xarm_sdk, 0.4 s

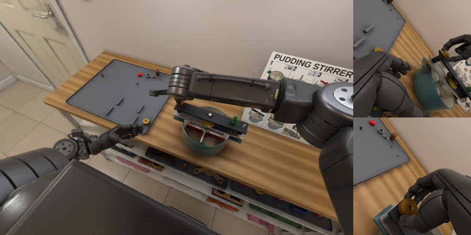R 470 179 161, -1 1 -100, 95 31 0, 23, tips 11 21 104, 21 56 105, 4 56 105, -8 33 50, -18 33 45. L 299 266 126, 29 -96 -3, -89 -29 36, 81, tips 13 10 103, 18 -89 104, 3 -90 105, -11 -90 102, -24 -88 86. Base. Camera 118 33 591, 54 24 -81, 41 -91 0
right.set_servo_cartesian([470.3, 179.1, 160.6, -179.8, -0.5, 108.3])
right.set_gripper_position(238)
right.move_thumb(10.9, 21.1, 104.4)
right.move_index(20.6, 56.4, 105.0)
right.move_middle(4.2, 56.2, 104.9)
right.move_ring(-7.9, 33.2, 49.7)
right.move_little(-18.1, 32.9, 44.7)
left.set_servo_cartesian([299.0, 266.4, 125.8, 94.9, -68.8, 12.5])
left.set_gripper_position(850)
left.move_thumb(12.6, 10.4, 103.3)
left.move_index(17.7, -89.0, 104.3)
left.move_middle(3.3, -89.5, 105.2)
left.move_ring(-10.6, -90.1, 102.1)
left.move_little(-23.7, -87.9, 85.7)
base.move(0.0, 0.0, 0.0)

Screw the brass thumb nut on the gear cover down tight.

right.set_servo_cartesian([470.3, 177.7, 159.9, -179.4, -0.6, 161.0])
right.set_gripper_position(356)
right.move_thumb(11.6, 15.2, 103.7)
right.move_index(20.5, 63.0, 105.0)
right.move_middle(4.3, 64.0, 105.0)
right.move_ring(-7.9, 33.3, 52.0)
right.move_little(-18.1, 32.7, 45.9)
left.set_servo_cartesian([299.2, 265.1, 126.0, 95.2, -68.8, 12.2])
base.move(0.1, 0.2, 0.0)
